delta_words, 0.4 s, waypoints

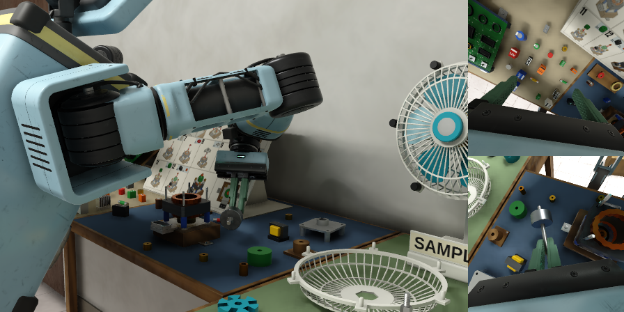R 10 299 1115, -11 82 -56, -98 0 19, 7. L -339 200 1467, 0 100 0, 88 0 -48, 110. Base. Camera 371, 0 17 99, 100 -1 0

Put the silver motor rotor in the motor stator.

R left 28 up 83 away 5 tipaway 29 ccw 22 close 7 L left 1 near 1 B500500500
